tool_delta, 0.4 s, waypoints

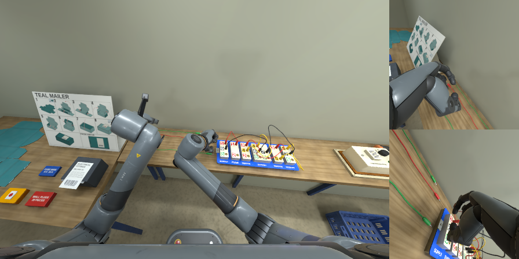R 91 537 380, 54 84 5, 14 -14 98, 11, tips 17 27 108, 26 66 109, 6 44 75, -13 40 66. L -188 395 415, 41 70 59, 89 -16 -43, 10, tips 17 -28 108, 26 -64 109, 6 -44 75, -13 -40 67. Base. Head 0 48. Camera 623, 0 74 67, 100 0 0

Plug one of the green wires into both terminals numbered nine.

R543488571500469509499t500500500i500500500m500499499r500500500 L500500500t500500500i500500500m500501500r500500500 B500500500
